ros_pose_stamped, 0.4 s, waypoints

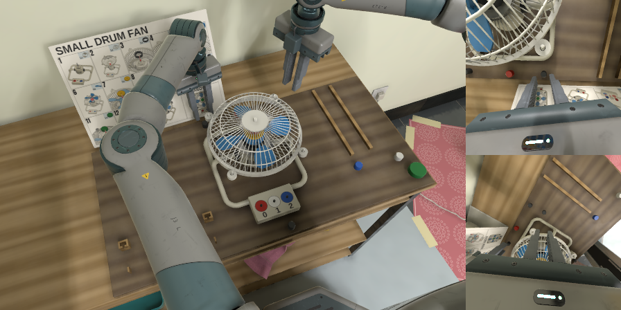R 673 -74 204, -2 5 -100, -91 -42 0, 20. L 765 149 68, -9 -1 -100, -17 98 0, 33. Base. Camera 150 250 849, 49 -15 -86, -33 -94 -2
right_pose: {position: {x: 0.6728, y: -0.0737, z: 0.2038}, orientation: {x: -0.843, y: 0.537, z: 0.023, w: 0.017}}
right_gripper: {position: 0.0202}
left_pose: {position: {x: 0.7647, y: 0.1491, z: 0.0677}, orientation: {x: 0.087, y: -0.995, z: 0.002, w: 0.046}}
left_gripper: {position: 0.0334}
base: {forward: 0.0000, left: 0.0000, turn_left: 0.000}

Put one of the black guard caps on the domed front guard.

right_pose: {position: {x: 0.6934, y: -0.1062, z: 0.0668}, orientation: {x: -0.820, y: 0.571, z: 0.036, w: 0.026}}
left_pose: {position: {x: 0.7648, y: 0.1507, z: 0.0609}, orientation: {x: 0.087, y: -0.995, z: 0.004, w: 0.043}}
base: {forward: 0.0000, left: -0.0001, turn_left: 0.000}
